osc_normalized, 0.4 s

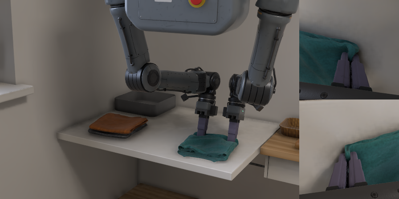R 379 -48 21, -30 0 -95, -95 -1 30, 8. L 373 71 22, -31 0 -95, 95 0 -31, 7. Base. Camera -1229 -469 603, 87 42 -26, 43 -90 1

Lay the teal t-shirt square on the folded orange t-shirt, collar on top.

[0.009, 0.000, 0.104, 0.002, -0.058, -0.007, 0.87, 0.004, -0.001, 0.102, 0.006, -0.055, 0.006, 0.88, 0.000, 0.000, 0.000]
